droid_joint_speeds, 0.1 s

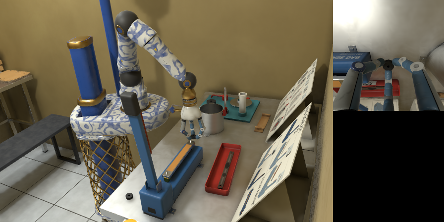R joints 75 31 47 126 -42 36 -37, 370 -218 863, 4 -5 -100, 77 63 0, 21, tips 0 -19 146, 16 9 146, -17 9 146. Torso joints 513. Base. Camera 476 -1286 1533, -17 88 -45, 98 15 -10

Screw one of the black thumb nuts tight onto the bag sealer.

[1.07, -0.56, 1.06, 0.24, 0.07, -0.10, -1.26, 0.95, 0.000, 0.015, -0.005, -0.015, -0.005, -0.010, 0.016, -0.005, -0.010, 0.002, 0.000, 0.000, 0.00]
